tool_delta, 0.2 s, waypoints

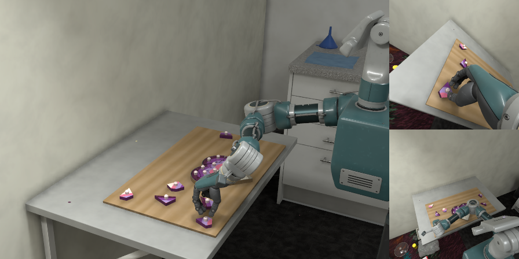R 50 795 1209, 0 100 0, -85 0 52, 14, tips 15 32 125, 23 61 126, 6 61 126, -10 40 66, -22 39 59. Base. Camera 849, 1 41 91, 100 -2 0

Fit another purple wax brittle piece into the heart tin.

R504497503500500501501t500500500i500500500m500500500r500500500l501500500 B500500500
